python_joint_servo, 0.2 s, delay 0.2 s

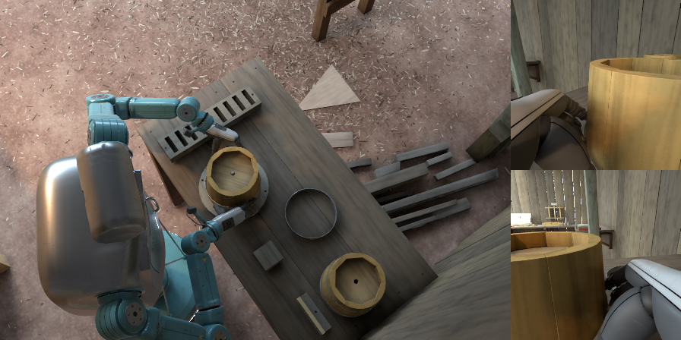R joints 48 21 -87 120 -15 -68 117, 392 98 72, 17 69 -70, 98 -7 18, 80, tips 10 -18 120, 13 109 122, 6 44 75. L joints -14 42 9 120 83 -44 4, 403 245 65, 7 -71 -70, -98 7 -18, 78, tips 10 17 121, 13 -110 122, 6 -43 74. Torso joints 284. Base. Camera 349 -394 1683, 7 34 -94, 99 -16 2
right.servo_j([0.830, 0.359, -1.518, 2.097, -0.261, -1.179, 2.046])
right.gripper.move(0.080)
right.move_thumb(0.010, -0.018, 0.120)
right.move_index(0.013, 0.109, 0.122)
right.move_middle(0.006, 0.044, 0.075)
left.servo_j([-0.250, 0.728, 0.164, 2.088, 1.446, -0.763, 0.072])
left.gripper.move(0.078)
left.move_thumb(0.010, 0.017, 0.121)
left.move_index(0.013, -0.110, 0.122)
left.move_middle(0.006, -0.043, 0.074)
torso.move(0.284)
base.move(0.000, 0.000, 0.000)

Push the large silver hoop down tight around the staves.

right.servo_j([0.826, 0.335, -1.519, 2.078, -0.269, -1.178, 2.047])
right.gripper.move(0.067)
right.move_thumb(0.022, -0.006, 0.125)
right.move_index(0.018, 0.101, 0.126)
right.move_middle(0.006, 0.044, 0.074)
left.servo_j([-0.243, 0.717, 0.141, 2.099, 1.420, -0.757, 0.092])
left.gripper.move(0.065)
left.move_thumb(0.021, 0.006, 0.125)
left.move_index(0.018, -0.101, 0.125)
left.move_middle(0.006, -0.044, 0.074)
